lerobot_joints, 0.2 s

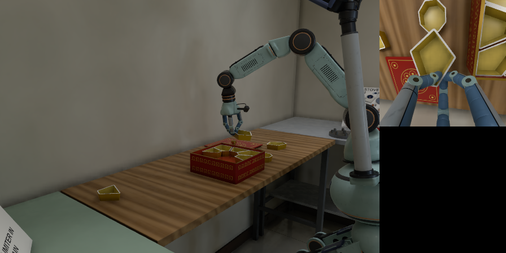R joints -22 23 89 -12 66 -32, 457 154 119, -8 -15 -98, 51 84 -17, 0, tips 0 -9 146, 6 4 145, -4 4 146. Torso joints 180. Base. Camera -379 1378 447, 66 -73 -20, -74 -67 0
{"j1.pos": -21.9, "j2.pos": 23.1, "j3.pos": 88.9, "j4.pos": -11.5, "j5.pos": 66.0, "j6.pos": -31.6, "grip.pos": 0, "thumb_x.pos": 0.0, "thumb_y.pos": -8.9, "thumb_z.pos": 146.1, "index_x.pos": 5.9, "index_y.pos": 4.3, "index_z.pos": 144.7, "middle_x.pos": -4.1, "middle_y.pos": 4.3, "middle_z.pos": 145.6, "t1.pos": 180.0, "forward.pos": 0.0, "left.pos": 0.0, "turn_left.pos": 0.0}

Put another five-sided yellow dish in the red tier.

{"j1.pos": -28.0, "j2.pos": 24.1, "j3.pos": 87.9, "j4.pos": -9.7, "j5.pos": 67.9, "j6.pos": -18.0, "grip.pos": 13, "thumb_x.pos": 0.0, "thumb_y.pos": 12.2, "thumb_z.pos": 133.0, "index_x.pos": -16.2, "index_y.pos": -9.6, "index_z.pos": 127.3, "middle_x.pos": 19.1, "middle_y.pos": -10.8, "middle_z.pos": 126.1, "t1.pos": 180.0, "forward.pos": 0.0, "left.pos": 0.2, "turn_left.pos": 0.0}
